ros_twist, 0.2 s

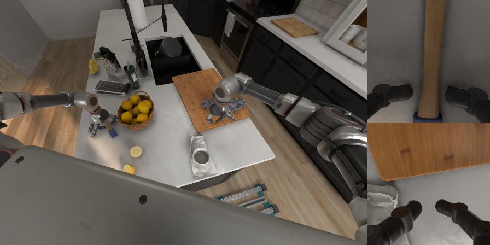R 568 -40 113, 0 0 -100, 48 -88 0, 15, tips 0 -17 145, 23 103 129, 0 15 146, -23 102 129. L 437 595 6, 0 1 -100, 78 -63 0, 32, tips 0 26 129, 23 -103 129, 0 -24 130, -23 -100 131. Base. Head 15 56. Camera 119 18 723, 54 14 -83, 26 -97 0

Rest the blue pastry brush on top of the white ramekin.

right_twist: {linear: {x: 0.000, y: 0.000, z: 0.000}, angular: {x: 0.00, y: 0.00, z: 0.00}}
right_gripper: {position: 0.015}
right_thumb: {thumb_x: 0.000, thumb_y: 0.000, thumb_z: 0.000}
right_index: {index_x: 0.000, index_y: 0.000, index_z: 0.000}
right_middle: {middle_x: 0.000, middle_y: 0.000, middle_z: 0.000}
right_ring: {ring_x: 0.000, ring_y: 0.000, ring_z: 0.000}
left_twist: {linear: {x: 0.000, y: 0.000, z: -0.008}, angular: {x: 0.00, y: 0.00, z: 0.00}}
left_gripper: {position: 0.032}
left_thumb: {thumb_x: 0.000, thumb_y: 0.000, thumb_z: 0.000}
left_index: {index_x: 0.000, index_y: 0.000, index_z: 0.000}
left_middle: {middle_x: 0.000, middle_y: 0.000, middle_z: 0.000}
left_ring: {ring_x: 0.000, ring_y: 0.000, ring_z: 0.000}
cmd_vel: {linear: {x: 0.000, y: 0.000}, angular: {z: 0.00}}
head: {pan: 0.00, tilt: 0.00}
